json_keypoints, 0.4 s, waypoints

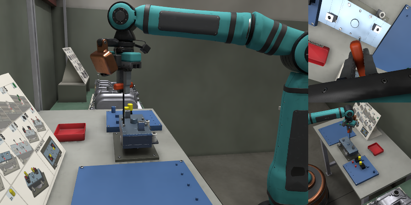R 604 -21 1095, 0 0 -100, -82 58 0, 17. Camera 450 753 1241, 7 -97 -23, -100 -8 3
{"arm": {"points": [604.0, -21.1, 1214.8, 619.1, -32.0, 1094.8, 588.8, -10.4, 1094.8]}}

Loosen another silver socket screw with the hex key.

{"arm": {"points": [603.7, -21.0, 1214.6, 603.4, -30.9, 1094.6, 604.3, -10.9, 1094.6]}}
